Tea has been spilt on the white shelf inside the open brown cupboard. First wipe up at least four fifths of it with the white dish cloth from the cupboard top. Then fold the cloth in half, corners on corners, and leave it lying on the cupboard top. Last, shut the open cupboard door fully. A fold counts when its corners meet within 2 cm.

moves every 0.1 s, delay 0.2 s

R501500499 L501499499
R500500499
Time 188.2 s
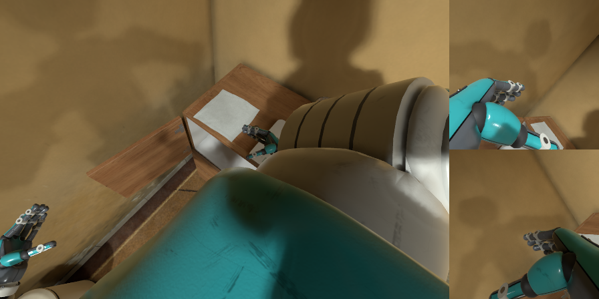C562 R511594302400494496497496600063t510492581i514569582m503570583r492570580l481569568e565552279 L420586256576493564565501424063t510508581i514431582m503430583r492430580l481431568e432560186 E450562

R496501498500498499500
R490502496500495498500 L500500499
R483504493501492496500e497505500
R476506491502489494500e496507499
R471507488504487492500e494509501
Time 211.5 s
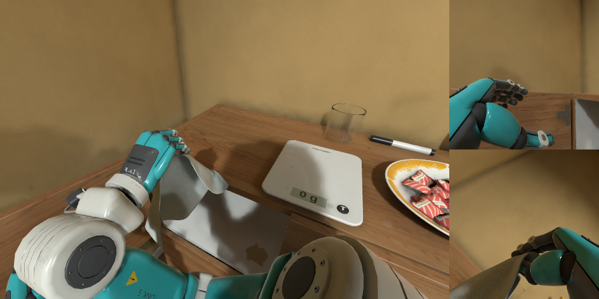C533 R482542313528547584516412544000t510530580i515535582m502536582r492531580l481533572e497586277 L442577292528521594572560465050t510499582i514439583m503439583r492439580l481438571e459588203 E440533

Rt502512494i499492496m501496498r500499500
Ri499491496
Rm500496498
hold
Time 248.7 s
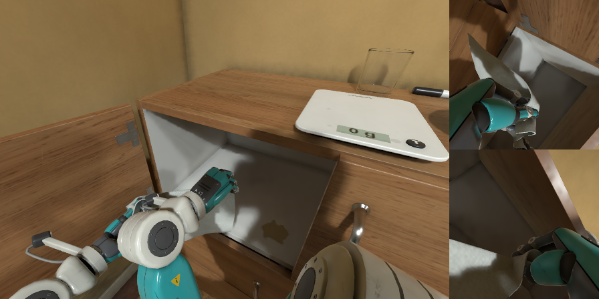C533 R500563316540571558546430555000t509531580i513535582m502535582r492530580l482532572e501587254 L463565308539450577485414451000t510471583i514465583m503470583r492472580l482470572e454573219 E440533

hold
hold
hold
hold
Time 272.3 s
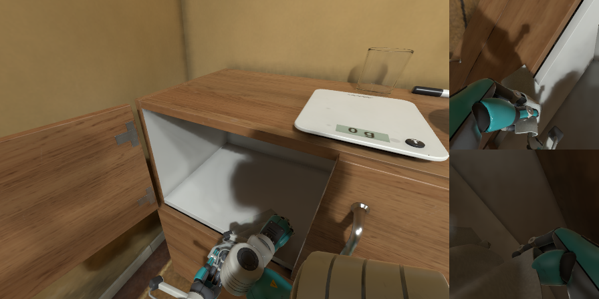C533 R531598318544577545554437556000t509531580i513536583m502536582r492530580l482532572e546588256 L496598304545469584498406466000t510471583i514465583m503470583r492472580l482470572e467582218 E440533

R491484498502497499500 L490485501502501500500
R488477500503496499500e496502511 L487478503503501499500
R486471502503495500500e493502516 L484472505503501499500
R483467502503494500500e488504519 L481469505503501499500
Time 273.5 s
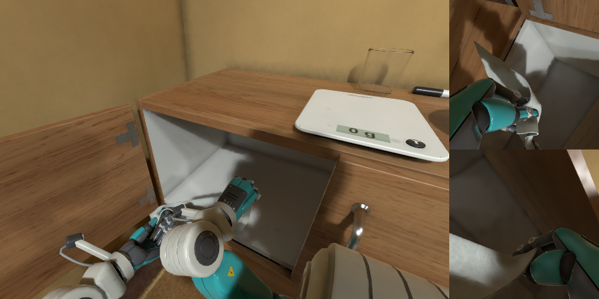C533 R507567317536571561541430558000t509531580i513536583m502536582r492530580l482532572e523591270 L471569307548457577492411455000t510471583i514466583m503470583r492472580l482470572e446565219 E440533

R493493497 L493492497
hold
hold
hold
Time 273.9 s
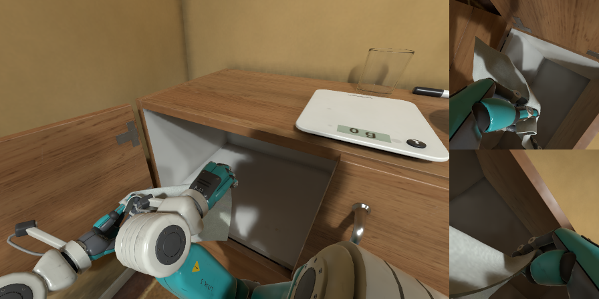C534 R498564315533569564539428558000t509531580i513536583m502536582r492530580l482532572e511594274 L461566306549453574489413452000t510471583i514466583m503470583r492472580l482470572e444569218 E440533

hold
hold
hold
hold
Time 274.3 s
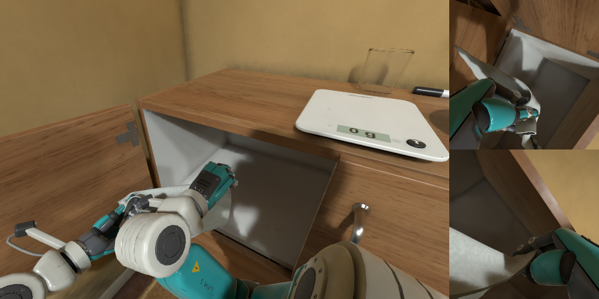C533 R499559315533569564539428558000t509531580i513536583m502536582r492530580l482532572e512589274 L461561306548453574489413452000t510471583i514466583m503470583r492472580l482470572e445564218 E440533

hold
hold
hold
hold
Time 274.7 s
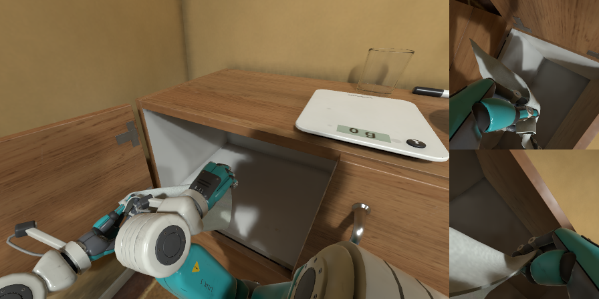C533 R499559315533569564539428558000t509531580i513536583m502536582r492530580l482532572e512589274 L462561306548453574489413452000t510471583i514465583m503470583r492472580l482470572e445564218 E440533

hold
hold
hold
hold
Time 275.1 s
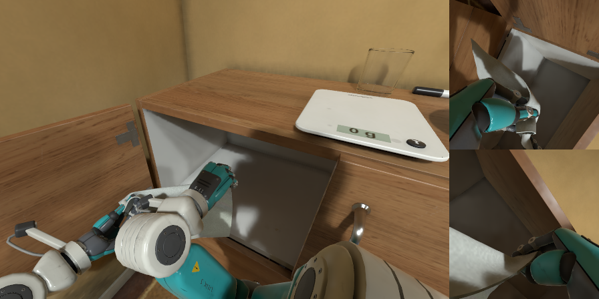C533 R499559315533569564539428558000t509531580i513536583m502536582r492530580l482532572e512589274 L462561306548453574489413452000t510471583i514465583m503470583r492472580l482470572e445564218 E440533

hold
hold
hold
hold
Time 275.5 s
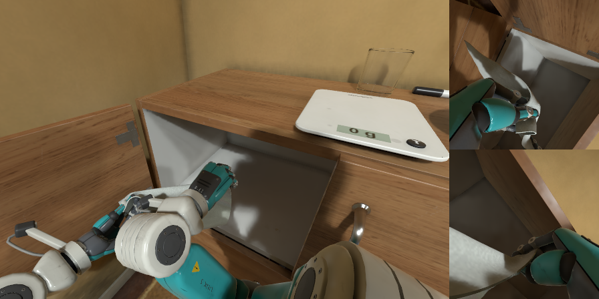C533 R499559315533569564539428558000t509531580i513536583m502536582r492530580l482532572e512589274 L462561306548453574489413452000t510471583i514465583m503470583r492472580l482470572e445564218 E440533

hold
hold
hold
hold
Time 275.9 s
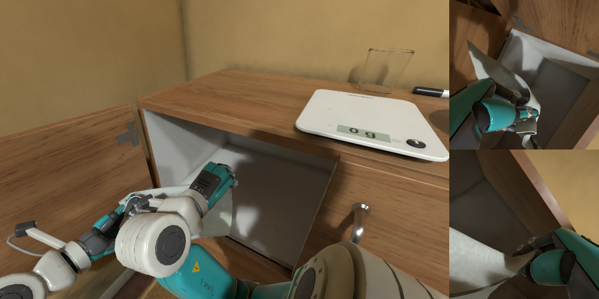C533 R499559315533569564539428558000t509531580i513536583m502536582r492530580l482532572e512589274 L462561306548453574489413452000t510471583i514465583m503470583r492472580l482470572e445564218 E440533

hold
hold
hold
hold
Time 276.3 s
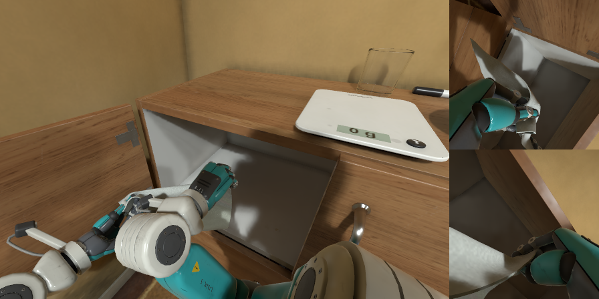C533 R499559315533569564539428558000t509531580i513536583m502536582r492530580l482532572e512589274 L462561306548453574489413452000t510471583i514465583m503470583r492472580l482470572e445564218 E440533

hold
hold
hold
hold
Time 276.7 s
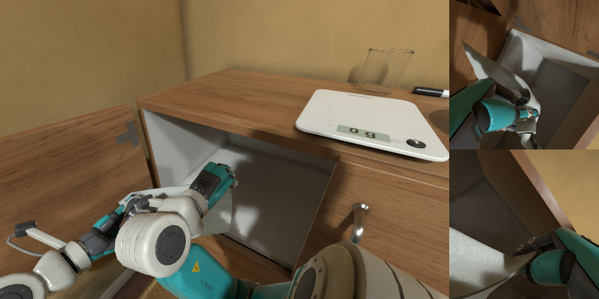C533 R499559315533569564539428558000t509531580i513536583m502536582r492530580l482532572e512589274 L462561306548453574489413452000t510471583i514465583m503470583r492472580l482470572e445564218 E440533

hold
hold
hold
hold
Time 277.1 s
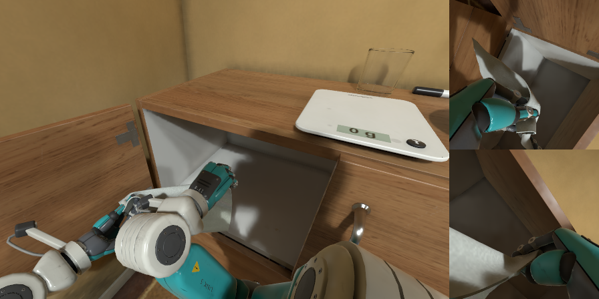C533 R499559315533569564539428558000t509531580i513536583m502536582r492530580l482532572e512589274 L462561306548453574489413452000t510471583i514465583m503470583r492472580l482470572e445564218 E440533

hold
hold
hold
hold
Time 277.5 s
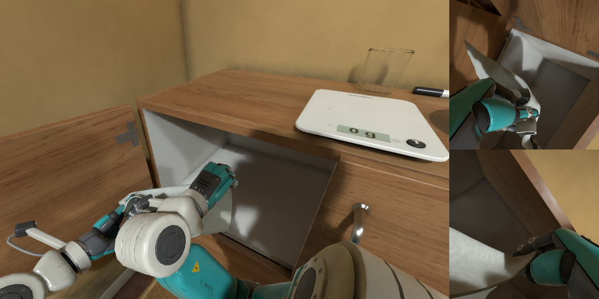C533 R499559315533569564539428558000t509531580i513536583m502536582r492530580l482532572e512589274 L462561306548453574489413452000t510471583i514465583m503470583r492472580l482470572e445564218 E440533

hold
hold
hold
hold
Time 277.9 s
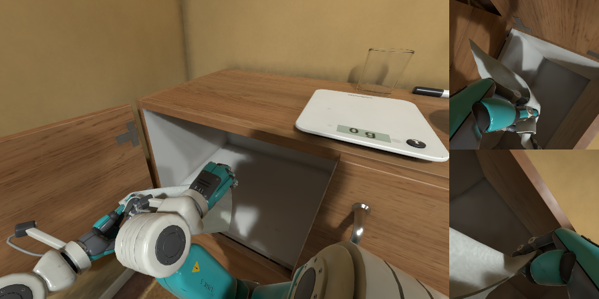C533 R499559315533569564539428558000t509531580i513536583m502536582r492530580l482532572e512589274 L462561306548453574489413452000t510471583i514465583m503470583r492472580l482470572e445564218 E440533

hold
hold
hold
hold
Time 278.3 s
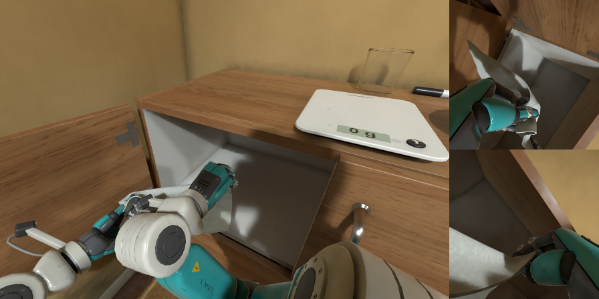C533 R499559315533569564539428558000t509531580i513536583m502536582r492530580l482532572e512589274 L462561306548453574489413452000t510471583i514465583m503470583r492472580l482470572e445564218 E440533

hold
hold
hold
hold
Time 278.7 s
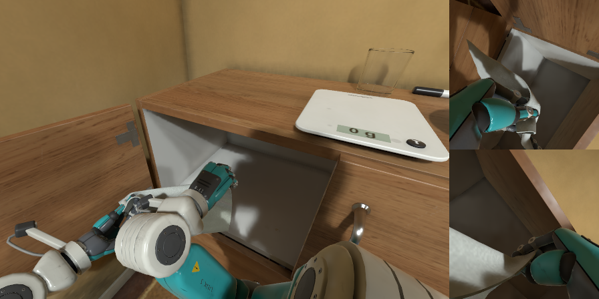C533 R499559315533569564539428558000t509531580i513536583m502536582r492530580l482532572e512589274 L462561306548453574489413452000t510471583i514465583m503470583r492472580l482470572e445564218 E440533

hold
hold
hold
hold
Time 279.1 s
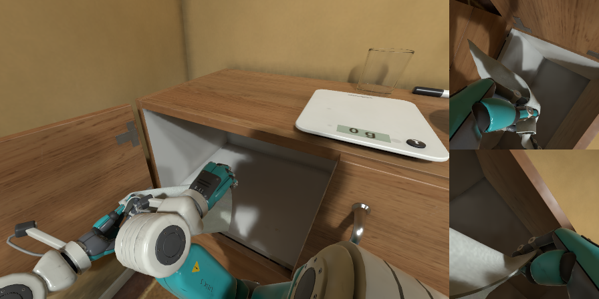C533 R499559315533569564539428558000t509531580i513536583m502536582r492530580l482532572e512589274 L462561306548453574489413452000t510471583i514465583m503470583r492472580l482470572e445564218 E440533

hold
hold
hold
hold
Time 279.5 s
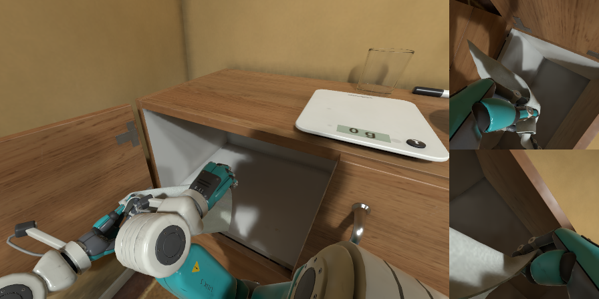C533 R499559315533569564539428558000t509531580i513536583m502536582r492530580l482532572e512589274 L462561306548453574489413452000t510471583i514465583m503470583r492472580l482470572e445564218 E440533

hold
hold
R501496499e496498495 L501496499
R501491499e493493489 L501490499e506496502
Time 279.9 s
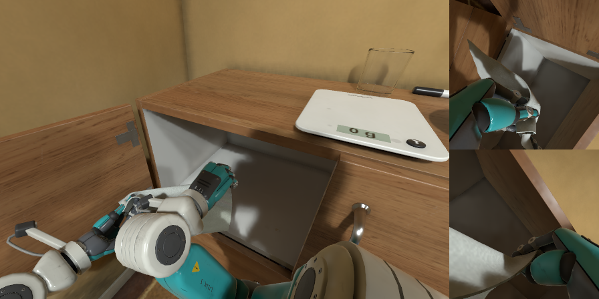C533 R499559315533569564539428558000t509531580i513536583m502536582r492530580l482532572e512589274 L462561306548453574489413452000t510471583i514465583m503470583r492472580l482470572e445564218 E440533

R501485499e493487486 L501484498e509492502
R501480499e494481486 L501480498e510487501
R501476499e493477487 L501475498500500501500e510483502
R500472499e490475489 L501471498e509480502
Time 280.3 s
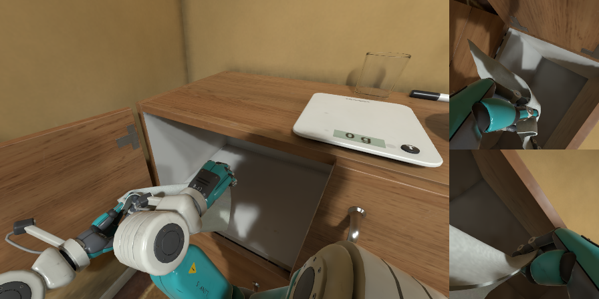C534 R498562313533569564539428558000t509531580i513536583m502536582r492530580l482532572e509593268 L461565304548453574490413452000t510471583i514465583m503470583r492472580l482470572e446569216 E440533

R500473499e492475492 L501472498e508479502
R501476499e496476493 L501476498e508480502
R501478499e498477493 L501479498e508480502
R501478499e498477493 L501478499e508480502
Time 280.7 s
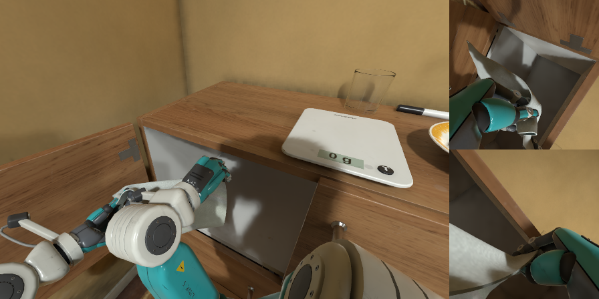C533 R496556317533569564539428558000t509531580i513536583m502536582r492530580l482532572e503588267 L459558308549454574490413452000t510471583i514466583m503470583r492472580l482470572e446566221 E440533

R501478499e498477494 L501477499e507479503
R500479499e499478494 L500479498e507480502
R500479499e499477495 L500478498e507480502
R501478499e498477495 L501478498e507479502
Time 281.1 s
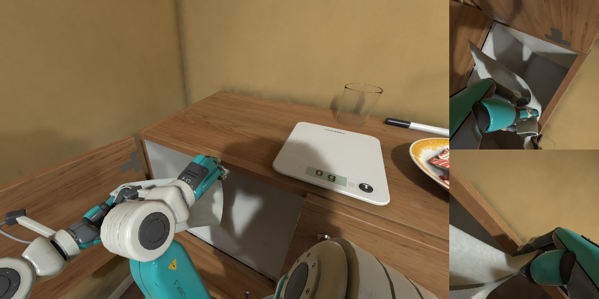C533 R494558320533569564539428558000t509531580i513536583m502536582r492530580l482532572e501589267 L457560311549454574490413452000t510471583i514466583m503470583r492472580l482470572e448568224 E440533

R501478499e498477495 L501478498e507478502
R501478499e499477495 L501478498e507478503
R501479499e499477495 L500479499e507478503
R501479499e498477495 L501479499e507478503
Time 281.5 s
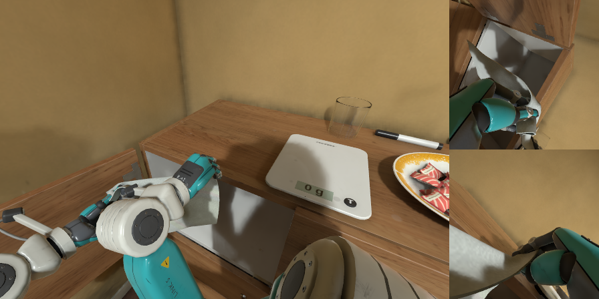C533 R493557320533569564538428558000t509531580i513536583m502536582r492530580l482532572e500587265 L456560310548454574490413452000t510471583i514466583m503470583r492472580l482470572e451568223 E440533

R500479499e498477495 L501479498e507479503
R500479499e499477495 L501479498e507479503
R501479499e498477495 L500479498e507478503
R501481499e499477494 L500480498500500499500e507479503
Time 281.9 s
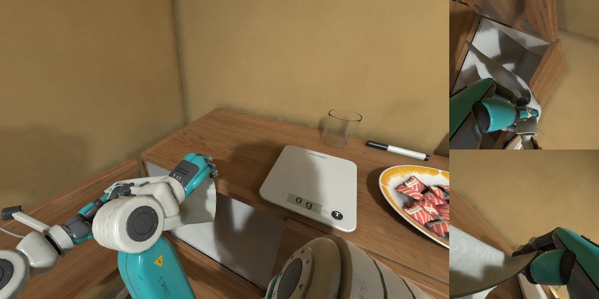C533 R489558320534569564539428558000t509531580i513536583m502536582r492530580l482532572e495587262 L453561311549454574490413452000t510471583i514466583m503470583r492472580l482470572e448568225 E440533

R500485499e502479493 L501485498e509480504
R500490499e501484494 L501490498e508486504
Re499493495 Le505494503
L500499498
